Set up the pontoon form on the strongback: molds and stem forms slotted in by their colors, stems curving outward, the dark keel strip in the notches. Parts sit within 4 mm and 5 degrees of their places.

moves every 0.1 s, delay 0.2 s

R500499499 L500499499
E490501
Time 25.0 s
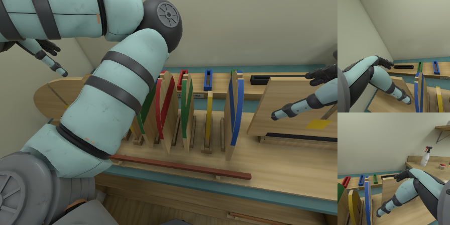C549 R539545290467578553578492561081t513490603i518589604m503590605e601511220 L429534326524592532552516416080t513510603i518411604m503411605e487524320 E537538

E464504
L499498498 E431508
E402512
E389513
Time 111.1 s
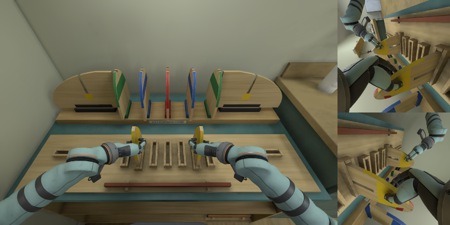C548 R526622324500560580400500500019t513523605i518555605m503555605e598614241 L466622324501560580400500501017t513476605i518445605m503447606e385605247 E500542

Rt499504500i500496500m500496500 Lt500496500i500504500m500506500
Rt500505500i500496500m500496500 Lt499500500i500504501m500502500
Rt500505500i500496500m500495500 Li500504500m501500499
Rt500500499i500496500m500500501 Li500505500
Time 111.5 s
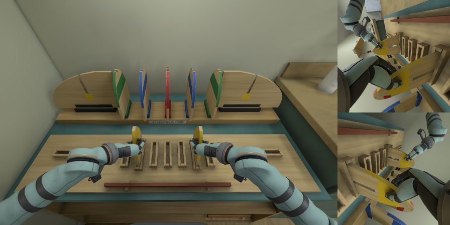C548 R526622324501560580400500500011t513527605i518551605m503550605e598614241 L466622324501560580400500501011t513474605i518449605m503452606e385605247 E500542

Rt501506498i499498499m500498499 Li500506499
Rt502518493i499492496m500495497 Lt500498500i500504500
Rt503528488i499486493m501491495 Lt501486496i499506497m500504498
Rt503529486i499483492m501490495 Lt503475491i499512494m500507497
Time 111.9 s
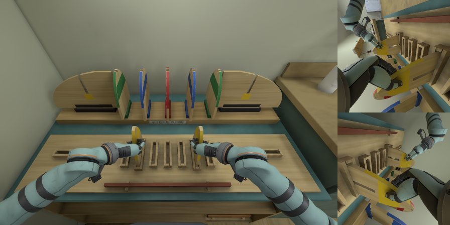C548 R526622324501560580400500500008t513529604i517549605m503549605e598614241 L466622324501560580400500501010t512475605i518453606m504451605e385605247 E500542

Rt503527487 Lt504469486i498518491m500509496
Lt504472487i498518491m500509496
Lt503472487i497519491m500510496
Rt506526487
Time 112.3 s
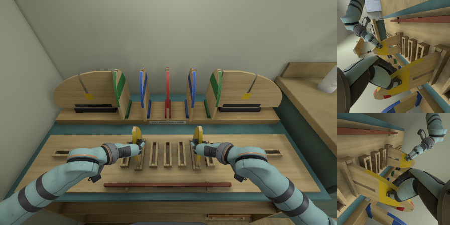C548 R526622324501560580400501500006t512530604i514549604m504549605e598614241 L466622324501560580400500501006t513471604i519453605m503452605e385605247 E500542

Ri502486494 Lm501510495
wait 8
Lt505472486i497516492
hold
hold
Li493516492
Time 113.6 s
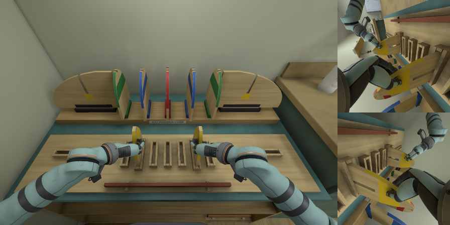C548 R526622324500560580400501500006t513530604i515549604m504549605e598614242 L466622324501560580400500501006t514472604i523454605m504453605e385605247 E500542

Lt502471487
Lt502471486i494513494
hold
hold
hold
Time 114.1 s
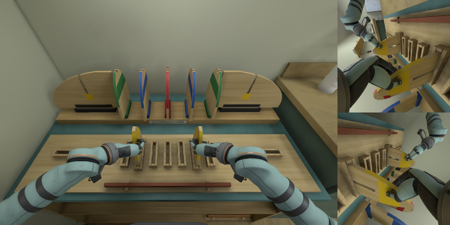C548 R526622324501560580400501500006t513530604i515549604m504549605e599614242 L466622324501560580400500501006t513472604i521453605m504453605e385605247 E500542

R500484499500499500500 L500485499501501501500
R500470499501498499500 L499470499502503502500
R501461500503497498500 L499461500502504502500e490482518
R503457500503497498500 L498457500502504502500
R506458501502498499500e511481523 L495457501502503502500
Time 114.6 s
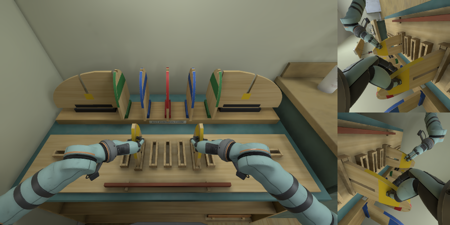C548 R526614324500559581400502498006t514531604i515550604m504549605e601610248 L466614324502559581400499504006t513471604i522453605m504452605e383600252 E500542

R509461503501499500500t500525488e512480521 L491461503
R514464506t498525487m500492496e515477518 L486464506
R519466509t496525487e517474514 L482466508501500500500
R523467511t495524487e519472509 L477467511
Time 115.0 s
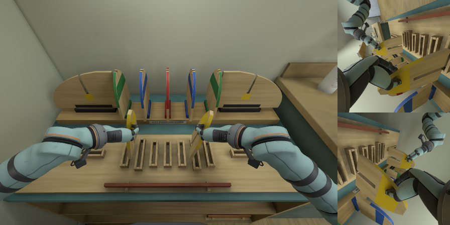C548 R530595326498558582400503495005t517532603i514551605m504548605e607600257 L462595326503557582400496507006t513471604i522453605m504452605e377588259 E500542

R527467512i502487495e520470504 L472467513
R532467514e520470501 L468467514
R535467516e517472499 L466467515
R537468517e514474498 L464467517
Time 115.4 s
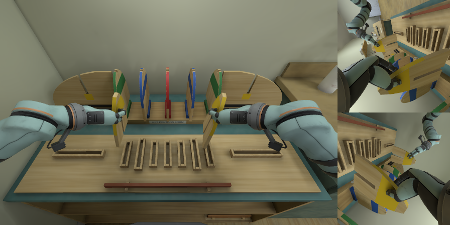C548 R540583331498557582400503495006t514532603i515551605m504549605e616587259 L452583331504557582400496507006t512471604i522453605m504452605e369571257 E500542

R537467517e512476499 L463467517
R537467517 L462468517
R537468517 L463468517
R537468518 L463467517
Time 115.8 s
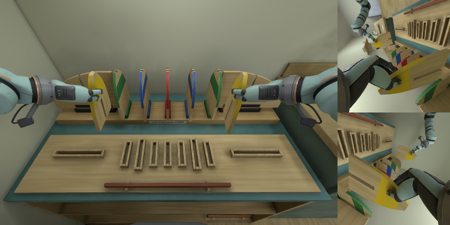C548 R556569338498558582400503495006t514533603i515552605m504550606e622576258 L436569339504557582400496507006t512471604i522453605m504452605e365559253 E500542

R537470518 L463469518
R537473520 L464474520
R535479522 L466479522
R532487525 L468487525
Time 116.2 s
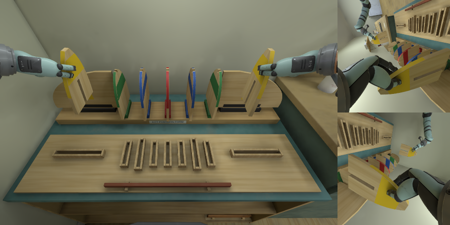C548 R573556347497557582400503495006t514533603i515552605m504550606e623567261 L419556347504557582400496507006t512471604i522453605m504452605e365555256 E500542

R529494529 L471494529
R525500533 L475500532
R521503535 L479504535
R517504537 L483504538
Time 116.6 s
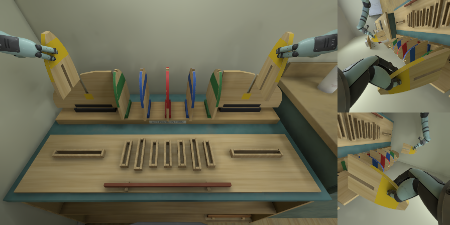C548 R587551359497557582400503495006t513533603i515552605m504550606e620564269 L406551360504557582400497507006t512471604i522453605m504452605e369556266 E500542

R513503537 L487503538
R509501535 L491501534
R506500530 L495500530
R503499523 L497499524
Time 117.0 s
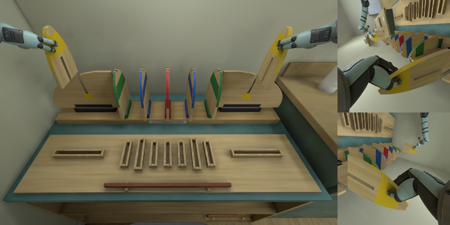C548 R594553375497558582400503494006t513533603i515552605m504550606e611560282 L398553376504557582400497507006t512471604i522453605m504452605e379555280 E500542

R502499518 L499498518
R500499512 L500498512
R500498507 L500499507
R500498503
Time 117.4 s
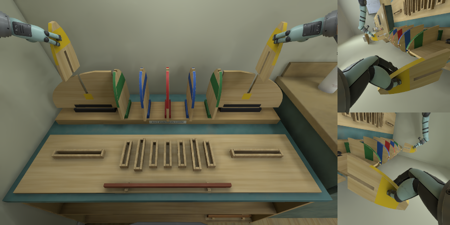C548 R596554386497557582400503495006t513533603i515552605m504550606e604554289 L397553387504557582400497507006t512471604i522453605m504452605e387551289 E500542

L501498499
hold
hold
hold
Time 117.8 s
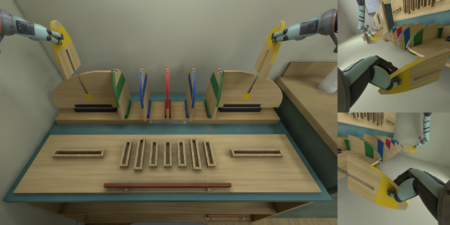C548 R596554388498557582400503495006t513533603i515552605m504550606e603553290 L397553388503557582400496507006t512471604i522453605m504452605e388551290 E500542

hold
R500494497502498500500 L500494498501499496500
R500490497503495500500 L499491497502497491500
R502492497505491501500 L498496496502497491500
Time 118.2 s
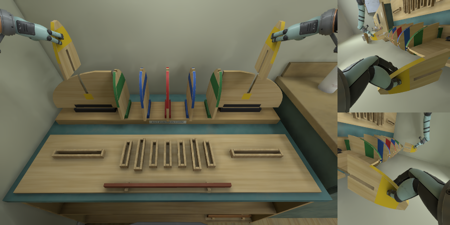C548 R596554388498557582400503495006t513533603i515552605m504550606e602553290 L397553388503557582400497506006t512471604i522453605m504452605e388551290 E500542

R503497497507489501500 L498502496501498493500
R502502498506491500500
R501506498503495500500
R501504497501498500500
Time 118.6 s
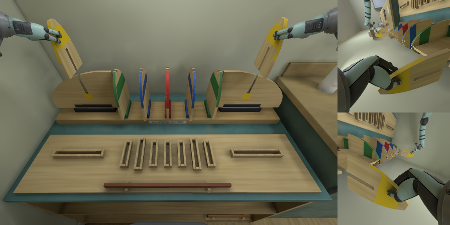C548 R597552388486550585402503482006t513533603i515552605m504550606e600549293 L396553388507555583400509503006t512471604i522453605m504452605e387554288 E500542

hold
hold
R499498497
hold
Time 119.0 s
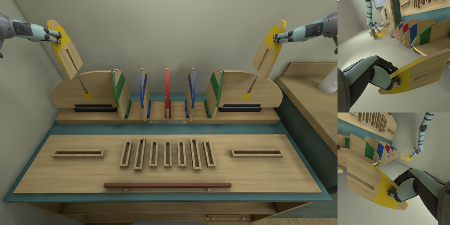C548 R597553387483549586402504479006t513533603i515552605m504550606e599549293 L396553388507555583400509503006t512471604i522453605m504452605e386554288 E500542

hold
hold
R499498497
hold
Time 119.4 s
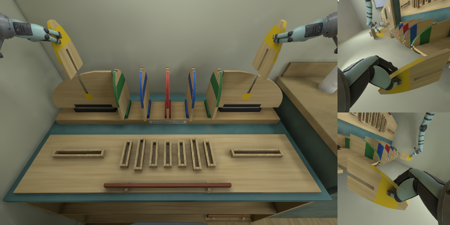C548 R597553388483549586402504479006t513533603i515552605m504550606e599549293 L396553388507555583400509503006t512471604i522453605m504452605e387554288 E500542

hold
R500503497 L501503498
R500508498 L501509499
R500509499 L501509499
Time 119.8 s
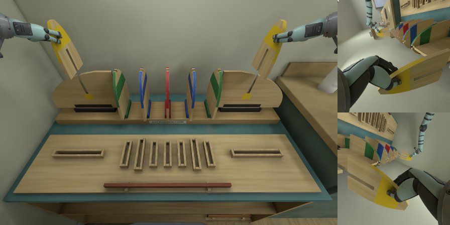C548 R597554387483549586402504479006t513533603i515552605m504550606e600550293 L396554388507555583400508503006t512471604i522453605m504452605e386554288 E500542

R499507499 L500507498
R499506498 L500506498
R500507497 L500507498
R500512496501500501500 L500512497
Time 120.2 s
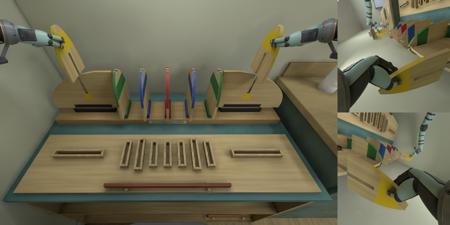C548 R597558388483549586402504479006t513533603i515552605m504551606e600552293 L396558388507555583400509503006t512471604i522453605m504452605e386557287 E500542

R500517496 L500517497500499499500
R500521496501500500500 L500521498
R500524497501500500500 L500524498
R500527498 L500527498
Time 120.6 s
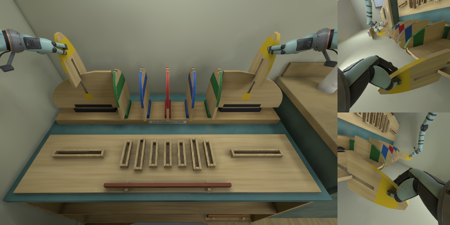C548 R597566387483548586402503479006t513533603i515552605m504551606e601559291 L396566388507555583400509502006t512471604i522453605m504452605e386562286 E500542

R500527498 L500527498
R500524497 L500523498
R499518497 L500518498
R499509498 L500509498
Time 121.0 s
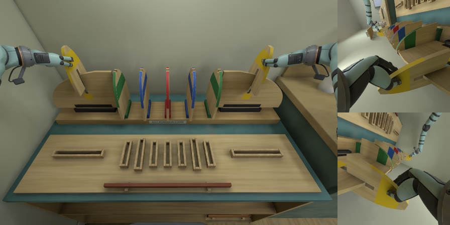C548 R597579387483548586402503479006t513533603i515552605m504551606e601565290 L396579388507555583400509502006t512471604i522453605m504452605e386568284 E500542

L501501498
R500498497
R500498497
hold
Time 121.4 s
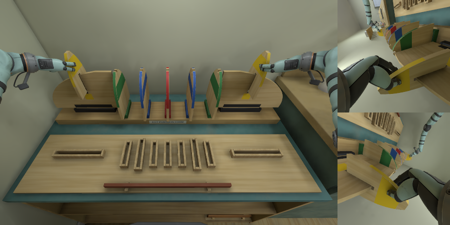C548 R597581387483548586402503479006t513533603i515552605m504551606e600567289 L396581388507555583400509502006t512471604i522453605m504452605e387570284 E500542

hold
R500499498 L500499498
R500501498 L500501499
R499502498 L501502499
R498501498 L502501498
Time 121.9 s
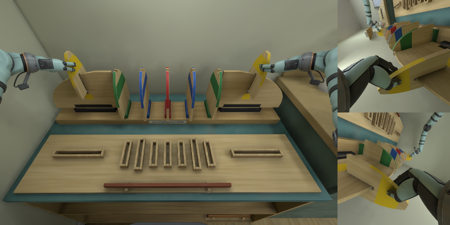C548 R597582387483548586402503479006t513533603i515552605m504551606e600567290 L396581388507555583400509502006t512471604i522453605m504452605e387570284 E500542

R498500498 L502500498e501498501
R499502497 L501502498e501498501
R500503497 L500503498
R500504498 L500504498
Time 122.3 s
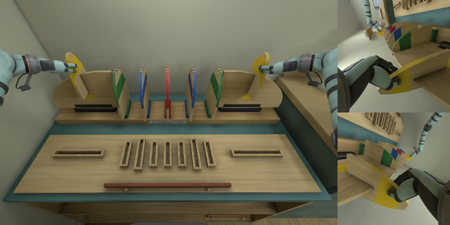C548 R597583388483548586402503479006t513533603i515552605m504551606e600568289 L397583388507555583400509502006t512471604i522453605m504452605e386570284 E500542

R500503498 L500503498
hold
R499498498
hold
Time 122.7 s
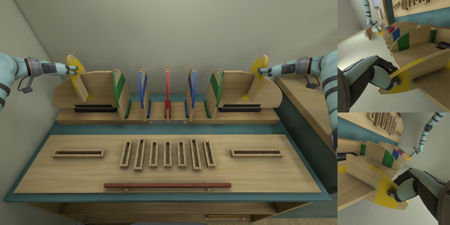C548 R597586387483548586402503479006t513533603i515552605m504551606e600569289 L396585388507555583400509502006t512471604i522453605m504452605e387571284 E500542

hold
hold
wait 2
Re494501504 L501498498
Re490502506
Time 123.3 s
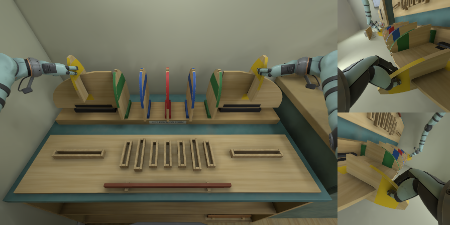C548 R597586388483548586402503479006t513533603i515552605m504551606e599569290 L396585388507555583400509502006t512471604i522453605m504452605e387571284 E500542

L500499498
R499506498e492503504 L500506498
R500516497 L501515498501500500500
R500523498 L501522499
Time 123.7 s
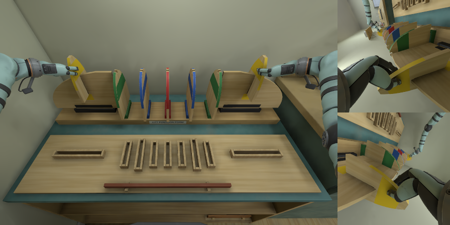C548 R597587388483548586402503479006t513533603i515552605m504551606e597571291 L397587388507555583400509502006t512471604i522453605m504451605e387572284 E500542

R500525498 L500526498
R499527498 L500527498
R499527498 L501527498
R499523497 L501524498501500500500
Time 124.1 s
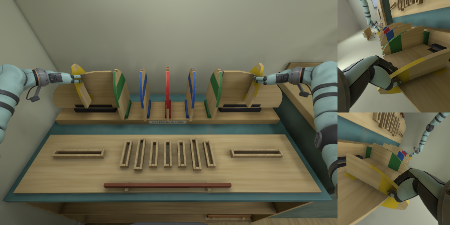C548 R597598388483548586402503479006t513533603i515552605m504551606e595573292 L396598388507554584400510502006t512471604i522453605m504452605e389577284 E500542

R499518497501500500500e493477511 L501519498
R499513496e494478510 L500512498
R497506495e498498502 L500507498
R498503495e499508499 L501503497
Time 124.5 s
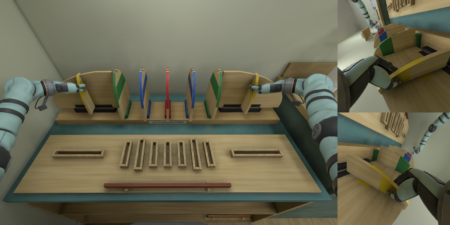C548 R597608388482546587402503479006t513533603i515552605m504551606e593567295 L397608388507554584401510502006t512471604i522453605m504451605e392580285 E500542

Re500504500
hold
L500498499
hold
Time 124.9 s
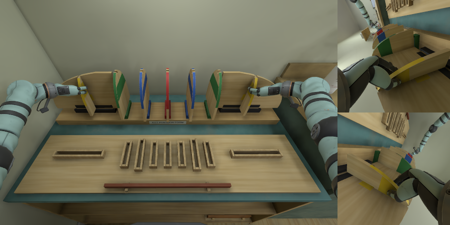C548 R596609388483547587402503479006t513533603i515552605m504551606e593569294 L397609388507554584400510502006t512471604i522453605m504452605e392581285 E500542

hold
R499497497t503519491i501488496m500490496 Lt505476490i496512495m500509496
Rt501508497i500495499m500496499e498490505 Lt502490496i498505498m500504498
R499497498t499500500i500501500m500501500 Lt500501500i501500500m500499500
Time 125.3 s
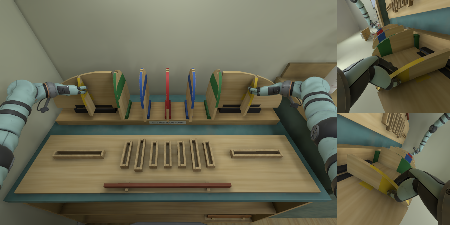C548 R596609388483547587402503479006t514533603i515552605m504551606e593569294 L397609388507554584400510502006t512471604i521453606m504451606e393581285 E500542

Rt499499500 Li501499500
Rt499499500i500501500m500502500 Lt500501500i500499500m500498500
Rt499498500i500502500m500502500 L501497498t500501500i500498500m500498500
Rt499495500i500504500m500505500e500505499 Lt500504500i500495500m500496500
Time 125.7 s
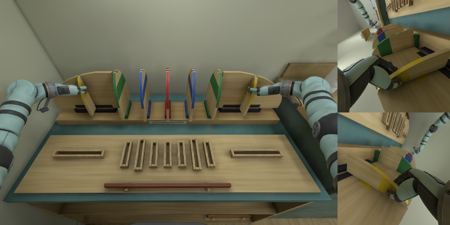C548 R597609388483547587402503479010t514531603i515554605m504553606e592567295 L397609388507554584400510502010t512473604i522451606m504450606e393581285 E500542

Rt499486500i501510499m500510499e501510497 Lt500510500i499489500m500491500
Rt500486501i502509500m500510499 L500498499t500512500i498487499m500488499
R499497496500500500500t500490501i502505500m500506499 L500497498t501508500
R502493490 L500493490i497495500m500495500
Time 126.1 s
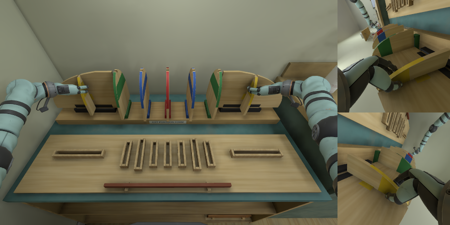C548 R597609388483547587402503479030t513520604i516562605m504561606e593569294 L397608388507554584400509502027t512481604i521441606m504441605e392581285 E500542

R504489481i501500500 L499488481
R504485470500501501500t500499500e514543468 L499483471499500499500
R502485462498502503500 L501483465498498497500i499500500
R495493460493507507500 L508492461493494493500e475504461
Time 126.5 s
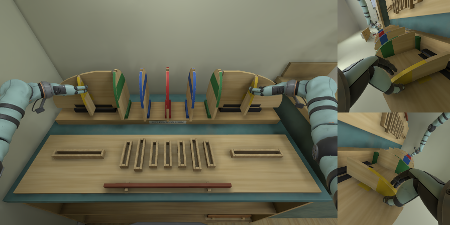C548 R598605381483548586402503479036t512515604i517564605m504563605e598584283 L396604381507554584400510502036t513485604i518436606m504436605e385584275 E500542

R486502461487511511500e513530459 L516503461487491488500e477501461
R481509465484513514500 L520511463484489485500
R479514468483513515500 L522516465483487484500
R478515470483514515500 L523517467483486484500
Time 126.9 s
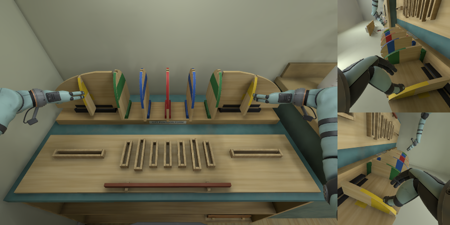C548 R593606365489560579401487495036t512515604i518564605m504563605e603599266 L402605365505567574404523486036t513485604i518436605m504436605e375585259 E500542

R479515470482514515500 L523517467483487484500
R479514469482514516500 L523517466483487484500
R479514469483514515500 L522517466483487484500
R479515470483514515500 L522517466482487484500
